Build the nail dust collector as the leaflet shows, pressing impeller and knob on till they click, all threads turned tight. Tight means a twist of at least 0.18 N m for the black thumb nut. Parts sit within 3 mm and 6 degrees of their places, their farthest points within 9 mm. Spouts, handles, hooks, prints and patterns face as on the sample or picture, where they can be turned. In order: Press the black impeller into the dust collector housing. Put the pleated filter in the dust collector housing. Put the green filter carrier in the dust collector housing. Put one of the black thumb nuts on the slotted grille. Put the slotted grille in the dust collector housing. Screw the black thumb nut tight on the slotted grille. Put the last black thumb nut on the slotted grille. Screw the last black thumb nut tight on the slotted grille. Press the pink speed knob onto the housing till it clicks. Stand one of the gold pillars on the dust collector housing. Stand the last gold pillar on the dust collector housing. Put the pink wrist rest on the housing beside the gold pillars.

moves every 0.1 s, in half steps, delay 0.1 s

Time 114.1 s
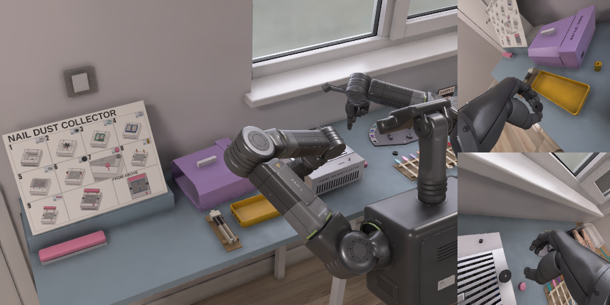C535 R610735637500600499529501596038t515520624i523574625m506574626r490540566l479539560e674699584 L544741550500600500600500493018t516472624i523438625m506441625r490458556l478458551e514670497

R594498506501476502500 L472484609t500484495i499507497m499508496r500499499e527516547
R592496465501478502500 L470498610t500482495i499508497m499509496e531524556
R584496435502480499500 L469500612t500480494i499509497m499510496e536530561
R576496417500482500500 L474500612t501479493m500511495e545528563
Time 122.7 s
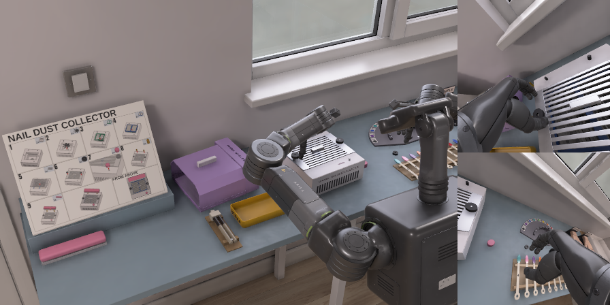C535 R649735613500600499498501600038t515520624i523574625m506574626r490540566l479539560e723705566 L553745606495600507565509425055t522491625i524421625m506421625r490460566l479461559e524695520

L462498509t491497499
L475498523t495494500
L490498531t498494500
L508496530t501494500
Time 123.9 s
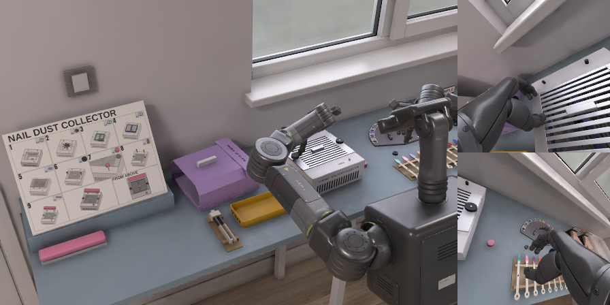C535 R649735613500600499499501600038t515520624i523574625m506574626r490540566l479539560e723705566 L555745609495600507565509425046t522482625i524421625m506421625r490460566l479461559e526695522

L465498479t493508500
L461500492t492503500
L463500506t491497500
L473498522t493493500
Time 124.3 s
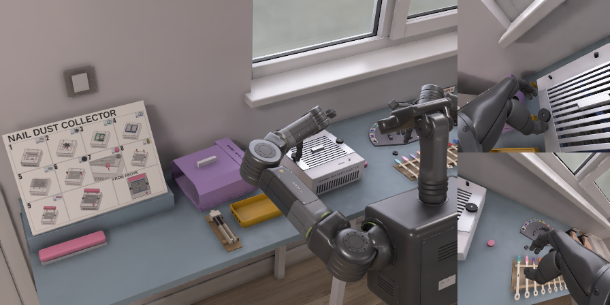C535 R648735613500600500498500600038t515520624i523574625m506574626r490540566l479539560e723705566 L550746606495600507565508425060t517496625i524421625m506421625r490460566l479461559e522694519

R501498497 L486498531t496490500
R501498497 L504498531501500502500t500490500
L519498526t503492499
L531498514t506494500
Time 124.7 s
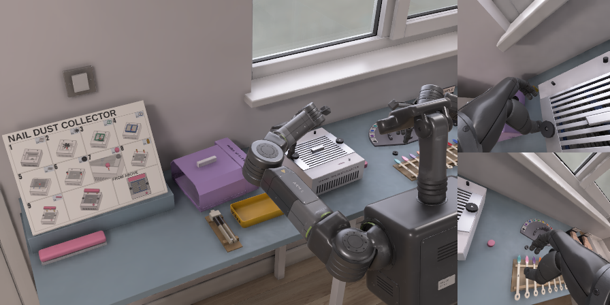C535 R648735613500600500498500600038t515520624i523574625m506574626r490540566l479539560e723705566 L547746612494600507565509425051t508487624i524421625m506421625r490460566l479461559e524695521

L538498500t508497500
L536500483t508502501
L528500471t507506501
L511502462t504510501e486492489
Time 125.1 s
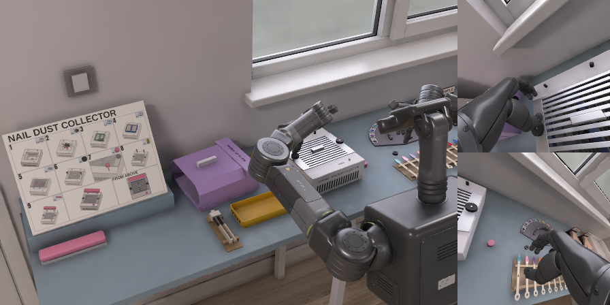C535 R648735613500600500498500600038t515520624i523574625m506574626r490540566l479539560e723705566 L554745612494600507565509425040t517476623i524421625m506421625r490460566l479461559e528695523

L494502461t499512501
L476500465t496511501
L470500474t493508501
L471498485t491504500
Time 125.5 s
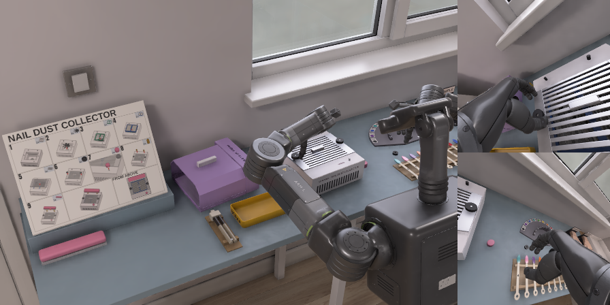C535 R649735613500600500499500600038t515520624i523574625m506574626r490540566l479539560e723705566 L553746607495600507565509425054t523490624i524421625m506421625r490460566l479461559e524694521

Lt491498500
Lt493495500
L498498496t496494500
L500498496t501495500
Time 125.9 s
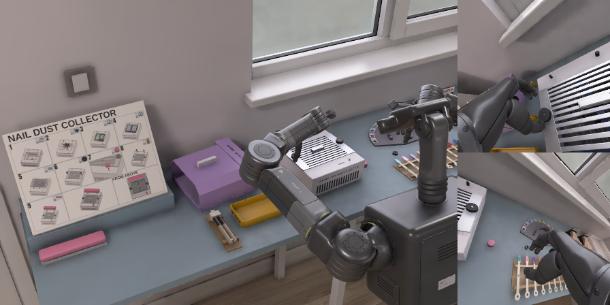C535 R648735613500600500498500600038t515520624i523574625m506574626r490540566l479539560e723705566 L550746606494600507565509425055t512490625i524421625m506421625r490460566l479461559e522694519

L493498499t503496500
L481498507
L476498518t503497500
L481498529t503495500
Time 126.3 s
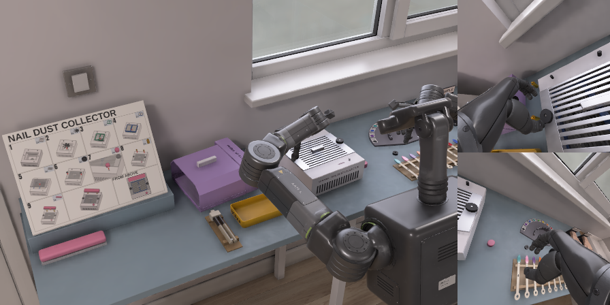C535 R648735613500600500498500600038t515520624i523574625m506574626r490540566l479539560e723705566 L548746606494600507565509425054t513490625i524421625m506421625r490460566l479461559e521694519

L496500533t503494500
L515498531t504494500
L527498520t505496500
L537498509t505499500e528496518
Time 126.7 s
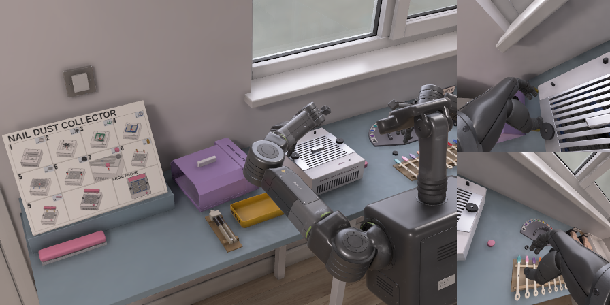C535 R648735613500600500498500600038t515520624i523574625m506574626r490540566l479539560e723705566 L548746613494600507565509425046t513482624i524421625m506421625r490460566l479461559e524696521

L536500492t504502500
L531500476t502505500
L517500465t500506500
L500498462t497507500
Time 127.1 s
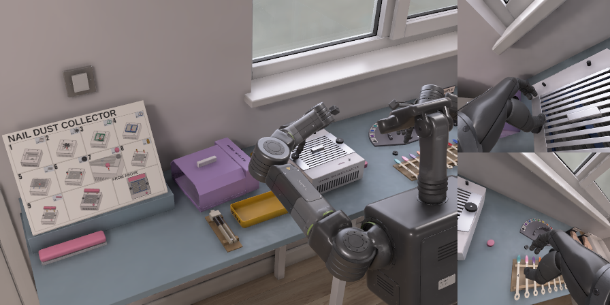C535 R649735613500600500499500600038t515520624i523574625m506574626r490540566l479539560e723705566 L555746611494600507565509425044t520480624i524421625m506421625r490460566l479461559e528695523

L485498465t496507500
L471498472t493506500
L468498480t491503500
Lt490499500
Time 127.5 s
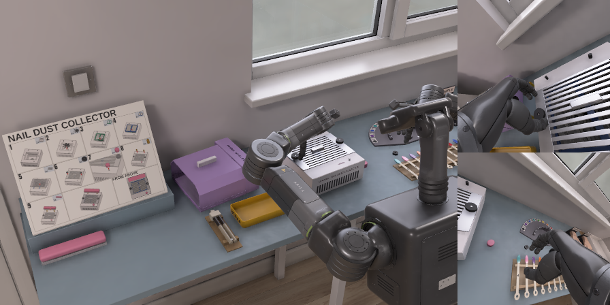C535 R649735613500600500498500600038t515520624i523574625m506574626r490540566l479539560e723705566 L553746606494600507565509425056t520491624i524421625m506421625r490460566l479461559e524694520

L489498496t493495500
Lt496495500
Lt498496500
L497498499t500496500
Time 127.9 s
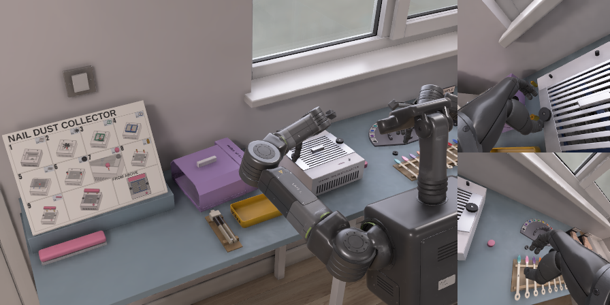C535 R648735613500600500498500600038t515520624i523574625m506574626r490540566l479539560e723705566 L550746605495600507565509425052t512488624i524421625m506421625r490460566l479461559e522694519

L487498504
L477498511t502497500
L477498522t503497501
L487498528t503497501
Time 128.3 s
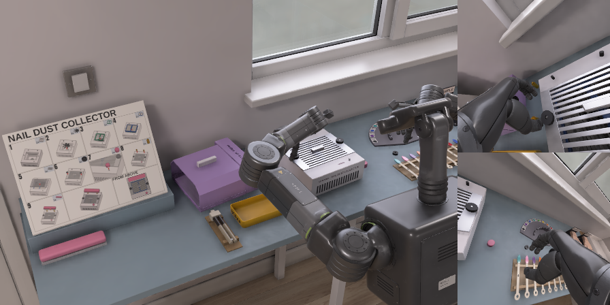C535 R648735613500600500498500600038t515520624i523574625m506574626r490540566l479539560e723705566 L548746607494600507565509425050t512486624i524421625m506421625r490460566l479461559e521695519

L505498529t503500500e527500520
L517498525
L527498516t505501500
L537498507t509500500
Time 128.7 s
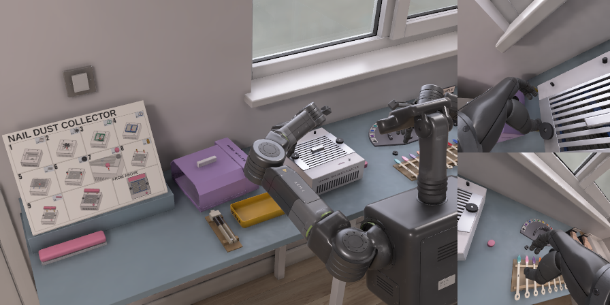C535 R648735613500600500498500600038t515520624i523574625m506574626r490540566l479539560e723705566 L548746613494600507565509425048t509483624i524421625m506421625r490460566l479461559e525695521

L536500492t508504501
L532500478t506508501
L518500467t503510501
L503500461t499510501
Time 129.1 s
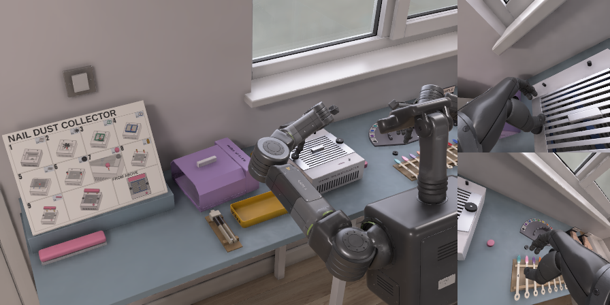C535 R649735613500600500499500600038t515520624i523574625m506574626r490540566l479539560e723705566 L554746612494600507565509425045t520481624i524421625m506421625r490460566l479461559e528695523

L487498464t497508500
L475500472t495505500
L466500485t493503500
L462500494500498500500t492499500
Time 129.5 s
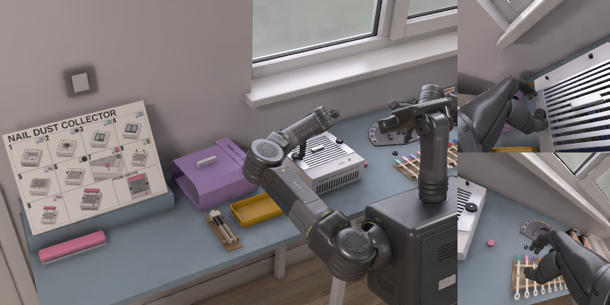C535 R648735613500600500498500600038t515520624i523574625m506574626r490540566l479539560e723705566 L553746606494600507565509425057t521492625i524421625m506421625r490460566l479461559e524695520

L458494496497486499500t491495500e496496495
L458488491497472499500t493491499e505492502
L469478490498464496500t497492499e519484511
L486472493498462496500t502496500
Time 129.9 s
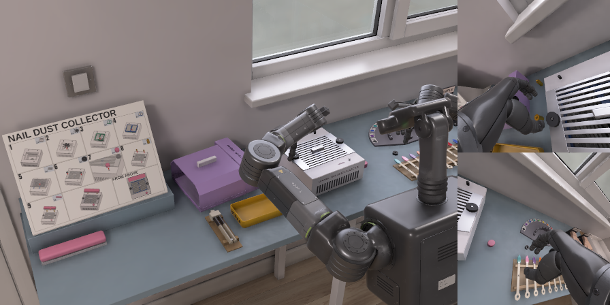C535 R648735613500600500498500600038t515520624i523574625m506574626r490540566l479539560e723705566 L545745605495600505574507433053t512488624i524421625m506421625r490460566l479461559e522694519

L518478496498460496500
L548490499496460497500
L567500501496462497500
L565502502498462496500t501500500
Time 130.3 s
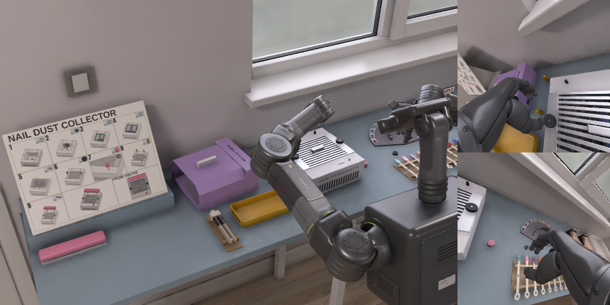C535 R648735613500600500498500600038t515520624i523574625m506574626r490540566l479539560e723705566 L550742605496600502589504454050t514486624i524421625m506421625r490460566l479461559e529692523

L542510495498460496500
L515518490500460496500
L498518486500462496500
L496512487500464496500
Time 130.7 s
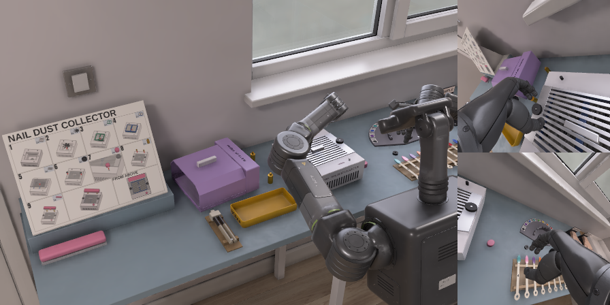C535 R648735613500600500498500600038t515520624i523574625m506574626r490540566l479539560e723705566 L557744604499600501598502479050t515486624i524421625m506421625r490460566l479461559e541695530

L497504490499476498500
hold
hold
hold
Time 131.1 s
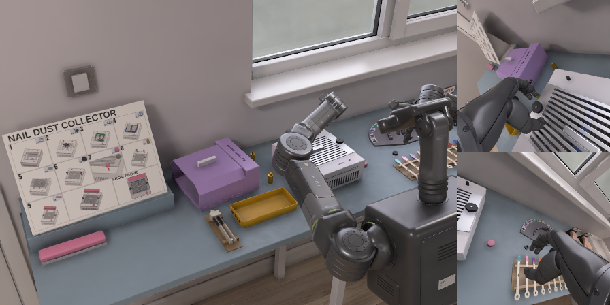C535 R648735613500600500498500600038t515520624i523574625m506574626r490540566l479539560e723705566 L557746603500600500600500493050t515486624i524421625m506421625r490460566l479461559e544697531

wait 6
L500500496t500495500i500505500m500505500
L500502496
Li500505500m500505500
L499500498t500496500i500505500m500505500
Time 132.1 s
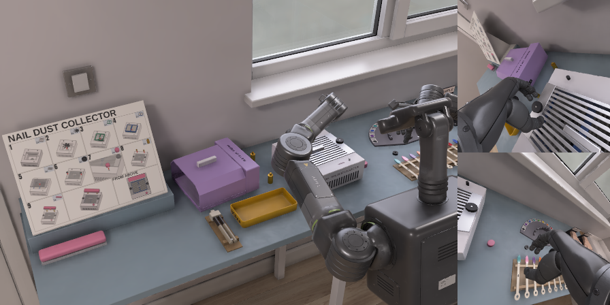C535 R648735613500600500498500600038t515520624i523574625m506574626r490540566l479539560e723705566 L557746603500600500600500493042t515482624i524425625m506425625r490460566l479461559e544697531

Lt500496500i500505500m500505500
Lt500496500i500505500m500505500
Lt500496500i500505500m500505500
L500500496t500496500i500505500m500505500
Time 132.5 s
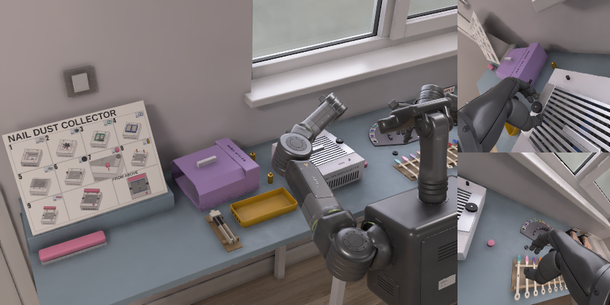C535 R648735613500600500498500600038t515520624i523574625m506574626r490540566l479539560e723705566 L557746603500600500600500493032t515478624i524431625m506431625r490460566l479461559e544697531

L500502496t500496500i500505500m500505500
L498504496500518500500t500495500i500505500m500505500e486494493
L497504499500558500500t500495500i500505500m500505500
L496504497500596500500t500495500i500501500m500501500
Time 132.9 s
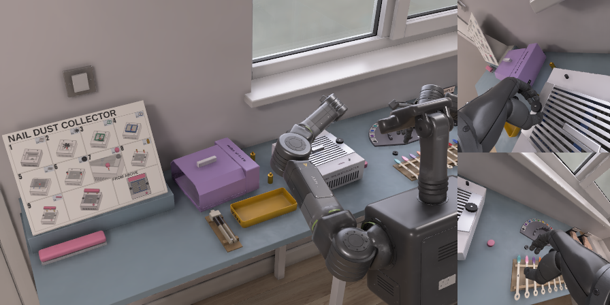C535 R648735613500600500498500600038t515520624i523574625m506574626r490540566l479539560e723705566 L557747603500600500599500485023t516474625i524436626m506436626r490460566l479461559e543697531

L498504496499614498500t499499500i500501500m500501500e401492445
L500504496500616500500t498489497i499506498m500505498r500500499
L500504496500618500500t499478492i498512496m500511495r500500497l500500497
L500504496500616500500t500469487i497516494m499515493l501500497e422524444
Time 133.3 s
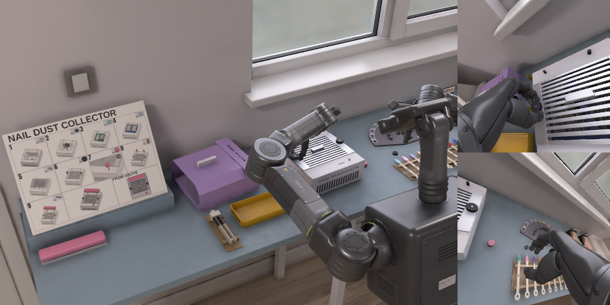C535 R648735613500600500498500600038t515520624i523574625m506574626r490540566l479539560e723705566 L557747603500600500564500423019t518472625i524437625m506438625r490460565l479461559e526694522

L498502496500614500500t500470488r500500497
L500502496500612500500i498516494r500500497l501499498
L500502496500606500500i498517494l501499498
L500502496500600500500t499471488r500500497l500500498
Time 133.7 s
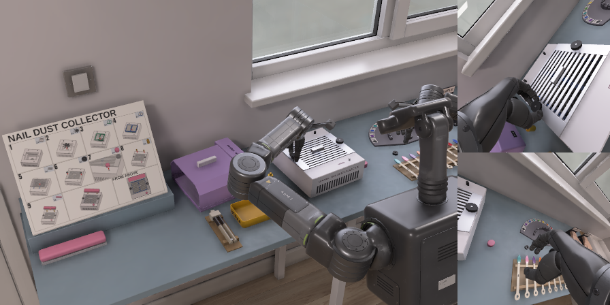C535 R648735613500600500498500600038t515520624i523574625m506574626r490540566l479539560e723705566 L557747603500600500495500400017t518470624i523437625m505439625r490460562l479460556e513700513

L500502496500598500500r500500497l500500498e502540508
L498502496500598500500
L500502496500580500500r500499498l500499498
L500502496500546500500
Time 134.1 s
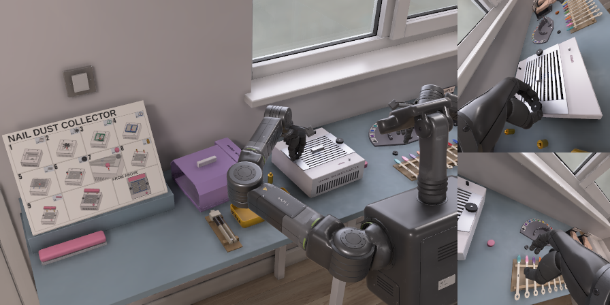C535 R648735613500600500498500600038t515520624i523574625m506574626r490540566l479539560e723705566 L557747603500600500437500423017t518470624i523437625m505440625r490460559l479460553e512707513

hold
Lt498471488i499518494r500499499l500499499
hold
L500502496498508501500e508514507
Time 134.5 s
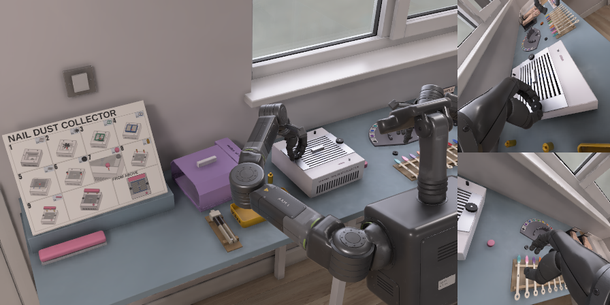C535 R648735613500600500498500600038t515520624i523574625m506574626r490540566l479539560e723705566 L557747603500600500428500431017t518470624i524437625m505440625r490459557l478459552e514709515

L498502496498542501500t497471488i497517494r499499499e532522529
L498502496498578501500
L500502496500570500500
L500502496500540500500
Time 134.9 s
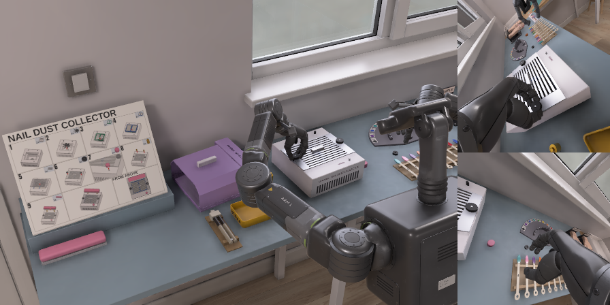C535 R648735613500600500498500600038t515520624i523574625m506574626r490540566l479539560e723705566 L557747603500600500410500456016t518470624i524438625m504440625r490458557l478458551e519712519

hold
Lt495472488r500499499
hold
L500502496499512503500
L500502496499536503500
